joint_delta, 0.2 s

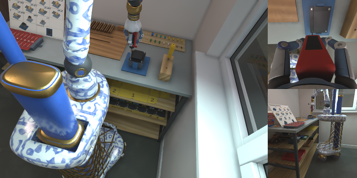R joints 55 6 31 119 -4 52 99, 395 -159 1071, 6 -3 -100, -51 -86 -1, 36, tips 0 -28 146, 27 16 146, -15 10 142. Torso joints 582. Base. Camera -388 -290 1628, 63 6 -78, 22 -97 10

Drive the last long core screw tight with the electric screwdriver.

R501498500500501501499485t499525489i470479482m521488486 B500500500
